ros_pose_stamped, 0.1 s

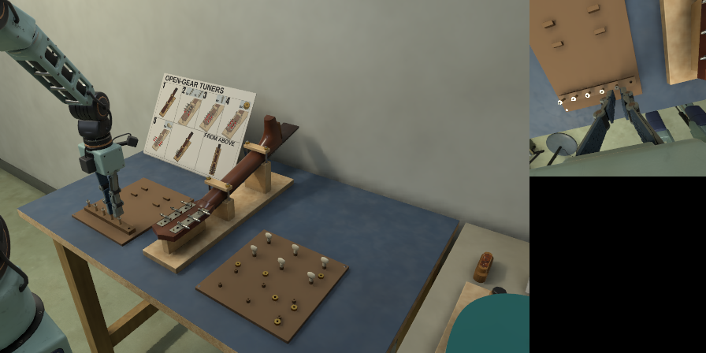R 393 307 69, 1 0 -100, 10 -99 0, 14. Base. Camera -5 -602 672, 64 59 -50, 67 -74 -2
pose: {position: {x: 0.3933, y: 0.3066, z: 0.0689}, orientation: {x: -0.999, y: -0.052, z: -0.003, w: 0.001}}
gripper: {position: 0.0140}
base: {forward: 0.0000, left: 0.0000, turn_left: 0.000}

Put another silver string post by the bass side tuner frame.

pose: {position: {x: 0.3934, y: 0.3066, z: 0.0664}, orientation: {x: -0.999, y: -0.052, z: -0.003, w: 0.001}}
